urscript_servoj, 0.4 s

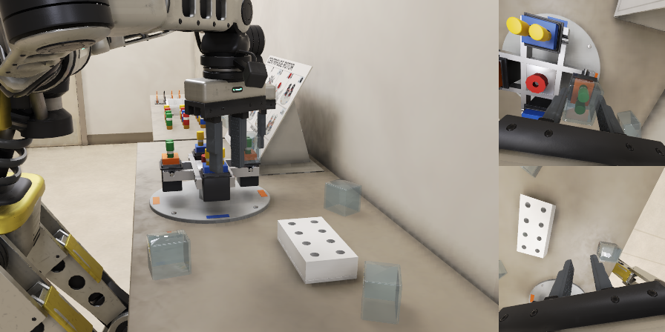R joints 127 70 -119 129 -77 88 -65, 330 -270 172, 0 0 -100, -86 -51 0, 30. L joints 105 20 -106 99 -78 77 -15, 420 39 122, 0 0 -100, 100 0 0, 46. Torso joints 330. Base. Camera 225 -960 367, 19 94 -28, 98 -20 0
servoj([2.2181, 1.2200, -2.0720, 2.2485, -1.3373, 1.5299, -1.1363]) # right
rq_move(186) # right
servoj([1.8293, 0.3532, -1.8587, 1.7256, -1.3599, 1.3407, -0.2589]) # left
rq_move(148) # left
set_torso([0.330])
set_base([0.000, 0.000, 0.0000])

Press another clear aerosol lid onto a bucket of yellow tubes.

servoj([2.1594, 1.3028, -2.0648, 2.3487, -1.3560, 1.5181, -1.4597]) # right
rq_move(97) # right
servoj([1.8773, 0.3701, -1.8173, 1.7267, -1.3095, 1.3971, -0.2734]) # left
rq_move(115) # left
set_base([0.000, 0.000, -0.0001])
